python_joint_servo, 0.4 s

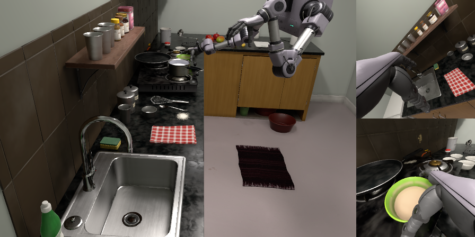R joints 10 38 49 11 -18 91, 501 -705 987, 65 14 -75, 20 -98 -1, 96, tips 15 -37 107, 29 132 104, 5 133 105, -19 133 102, -45 125 82. L joints 37 19 131 18 -111 4, 524 328 1399, 32 10 -94, -94 12 -31, 96, tips 15 12 123, 26 -105 124, 5 -106 125, -16 -106 122, -40 -102 103. Torso joints 671. Base. Camera 1143 1675 1762, -21 -85 -47, -97 23 2
right.servo_j([0.176, 0.670, 0.849, 0.198, -0.306, 1.594])
right.gripper.move(0.096)
right.move_thumb(0.015, -0.037, 0.107)
right.move_index(0.029, 0.132, 0.104)
right.move_middle(0.005, 0.133, 0.105)
right.move_ring(-0.019, 0.133, 0.102)
right.move_little(-0.045, 0.125, 0.082)
left.servo_j([0.648, 0.323, 2.294, 0.319, -1.944, 0.067])
left.gripper.move(0.096)
left.move_thumb(0.015, 0.012, 0.123)
left.move_index(0.026, -0.105, 0.124)
left.move_middle(0.005, -0.106, 0.125)
left.move_ring(-0.016, -0.106, 0.122)
left.move_little(-0.040, -0.102, 0.103)
torso.move(0.671)
base.move(0.000, 0.000, 0.000)

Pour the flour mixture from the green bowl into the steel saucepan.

right.servo_j([0.185, 0.668, 0.845, 0.203, -0.312, 1.584])
right.move_thumb(0.016, -0.038, 0.106)
right.move_middle(0.005, 0.133, 0.106)
right.move_ring(-0.019, 0.133, 0.101)
right.move_little(-0.045, 0.126, 0.081)
left.servo_j([0.648, 0.325, 2.294, 0.322, -1.944, 0.070])
